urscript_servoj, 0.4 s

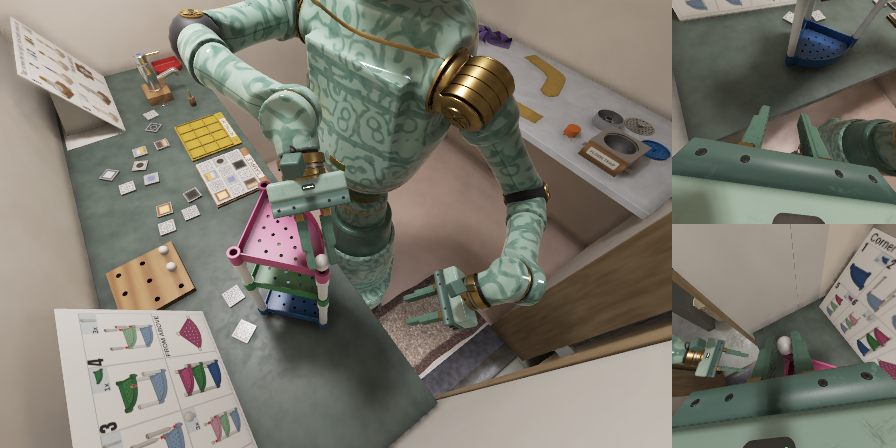R joints 102 -7 -90 85 80 -56 -121, 447 258 351, 38 68 -62, 88 -48 0, 21. L joints -28 31 40 122 -126 92 -84, 311 392 118, 53 -49 -69, -71 -70 -5, 40. Torso joints 405. Base. Camera 587 415 754, -41 -38 -83, -71 70 3
servoj([1.7828, -0.1268, -1.5676, 1.4793, 1.3958, -0.9729, -2.1160]) # right
rq_move(207) # right
servoj([-0.4922, 0.5380, 0.6909, 2.1314, -2.2047, 1.6134, -1.4737]) # left
rq_move(162) # left
set_torso([0.405])
set_base([0.000, 0.000, 0.0000])

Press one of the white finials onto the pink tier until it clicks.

servoj([1.7776, -0.1264, -1.5726, 1.4843, 1.3847, -0.9721, -2.1062]) # right
rq_move(255) # right
